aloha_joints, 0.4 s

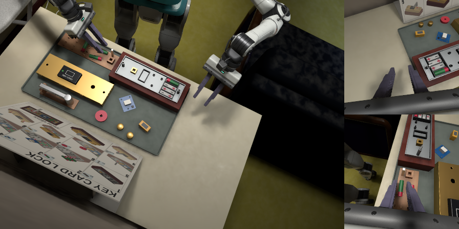R joints 50 62 -60 123 -93 65 -28, 389 -135 53, 9 53 -84, 99 -16 0, 28. L joints 42 63 -32 112 -111 78 11, 530 306 123, 48 -21 -85, -41 -91 0, 41. Torso joints 391. Base. Camera 944 121 1044, -33 9 -94, -21 96 16
[0.742, 1.097, -0.564, 1.947, -1.929, 1.364, 0.194, 0.32, 0.879, 1.085, -1.049, 2.143, -1.627, 1.134, -0.497, 0.22, 0.391, 0.000, 0.000, 0.000]

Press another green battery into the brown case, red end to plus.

[0.741, 1.097, -0.564, 1.947, -1.929, 1.364, 0.194, 0.32, 0.874, 1.051, -1.074, 2.115, -1.668, 1.151, -0.498, 0.22, 0.391, 0.000, 0.000, 0.000]
